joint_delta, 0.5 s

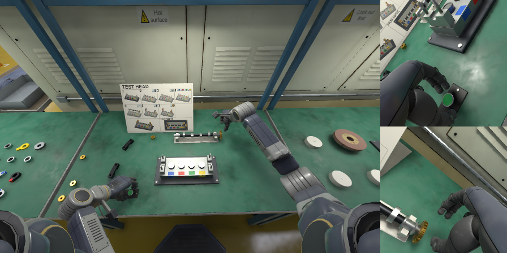R joints 35 48 -61 75 27 -66 24, 624 -201 124, 0 0 -100, 100 2 0, 40, tips 15 19 124, 24 74 126, 6 74 125, -10 40 66, -21 39 60. L joints 35 -17 7 112 37 -83 -72, 309 272 29, 0 0 -100, -87 50 0, 36, tips 15 -21 124, 23 -72 125, 7 -72 125, -10 -40 66, -21 -39 60. Torso joints 652. Base. Camera 111 -2 710, 66 -1 -75, -2 -100 0

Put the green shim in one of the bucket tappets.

Rt500499501i500500500m500500500r500500500l500500500 L500497500493502510493488t500495500i500505500m499504500r500500500l501500499 B500500500
